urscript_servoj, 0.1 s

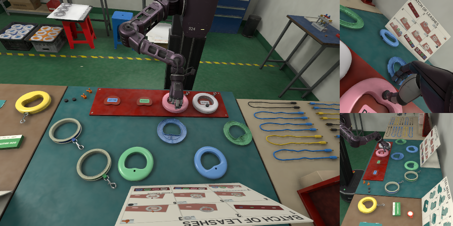R joints 72 45 -89 109 38 -70 74, 529 -127 64, 0 -1 -100, 100 -1 0, 28, tips 13 19 105, 20 59 105, 5 59 105, -8 34 56, -18 33 50. Torso joints 649. Base. Camera 1063 -255 648, -63 11 -77, 6 99 10
servoj([1.2494, 0.7775, -1.5566, 1.8950, 0.6613, -1.2226, 1.2890])
rq_move(167)
set_thumb([0.013, 0.019, 0.105])
set_index([0.020, 0.059, 0.105])
set_middle([0.005, 0.059, 0.105])
set_ring([-0.008, 0.034, 0.056])
set_little([-0.018, 0.033, 0.050])
set_torso([0.649])
set_base([0.000, 0.000, 0.0000])

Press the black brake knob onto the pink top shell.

servoj([1.2441, 0.7698, -1.5523, 1.8631, 0.6628, -1.1992, 1.2761])
rq_move(168)
set_index([0.020, 0.060, 0.105])
set_middle([0.005, 0.060, 0.105])
set_ring([-0.008, 0.034, 0.055])
